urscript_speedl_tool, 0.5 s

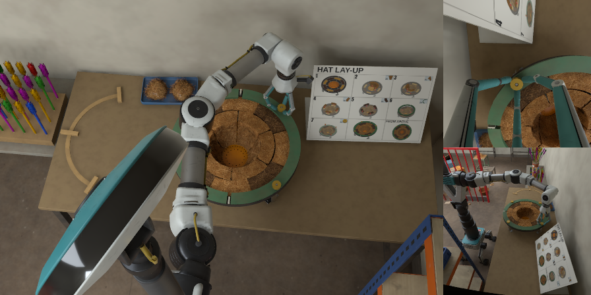R 177 1610 1025, 0 100 0, -52 0 -85, 28, tips 0 -22 199, 17 9 199, -17 10 199. Base. Camera 1748, -2 88 47, 100 2 0

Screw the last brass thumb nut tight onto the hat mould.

speedl(in_tool([0.001, 0.000, 0.001, 0.00, 0.00, 0.00]), a=5)
rq_move(203)
set_thumb([0.000, -0.007, 0.000])
set_index([0.007, 0.004, 0.000])
set_middle([-0.007, 0.005, 0.000])
set_base([0.000, 0.000, 0.000])
